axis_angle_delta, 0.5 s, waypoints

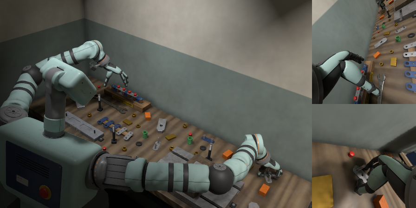R 552 -653 -1, 0 0 -100, 39 -92 0, 19, tips 14 18 91, 14 61 91, 5 37 62. L 613 114 172, 0 -1 -100, -57 82 0, 81, tips 13 10 103, 18 -89 104, 3 -90 105. Base. Camera -497 -643 942, 75 37 -55, 46 -89 4

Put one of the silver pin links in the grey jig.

right position: -0.1 0.0 -0.4; rotation: 0.10 -0.97 0.23 0.1; gripper: 2.0; thumb: 0.0 -0.1 0.1; index: 0.0 0.0 0.1; middle: 0.0 -0.1 0.0
left position: -0.1 0.0 0.1; rotation: -0.27 -0.11 0.96 0.9
base: 0.0 0.0 0.0
